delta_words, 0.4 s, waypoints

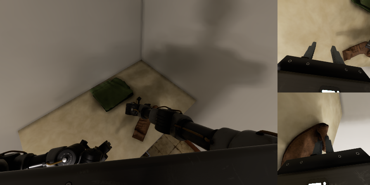R 120 796 383, 82 53 19, 52 -85 12, 12. L -196 718 116, -3 93 38, 77 -22 60, 51. Base. Head -5 55. Camera 1629, 0 82 57, 100 0 0

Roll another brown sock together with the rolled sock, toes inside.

R left 3 up 10 tipaway 0 open 21 L right 0 B500500500 E497499
